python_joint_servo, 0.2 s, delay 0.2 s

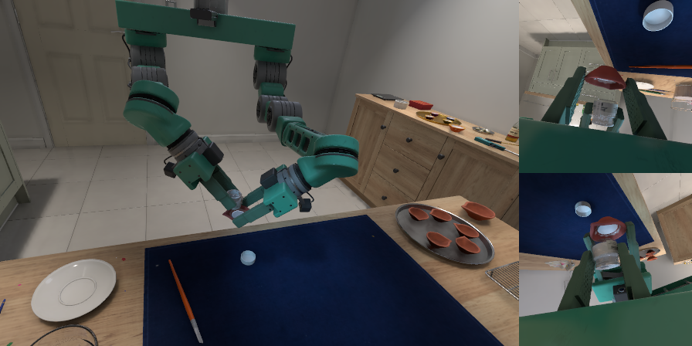R joints -19 59 40 4 69 -100 -32, 649 142 130, 7 67 -74, -99 11 0, 34. L joints 8 51 35 16 101 -139 -37, 642 154 91, -7 -72 -69, 99 -10 1, 55. Torso joints 56. Base. Camera 1109 142 464, -87 8 -49, 3 99 12
right.servo_j([-0.329, 1.024, 0.692, 0.073, 1.203, -1.752, -0.557])
right.gripper.move(0.034)
left.servo_j([0.138, 0.890, 0.616, 0.287, 1.759, -2.427, -0.649])
left.gripper.move(0.055)
torso.move(0.056)
base.move(0.000, 0.000, 0.000)

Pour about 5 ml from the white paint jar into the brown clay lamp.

right.servo_j([-0.329, 1.025, 0.691, 0.073, 1.203, -1.752, -0.557])
right.gripper.move(0.028)
left.servo_j([0.138, 0.891, 0.615, 0.287, 1.759, -2.427, -0.650])
left.gripper.move(0.050)
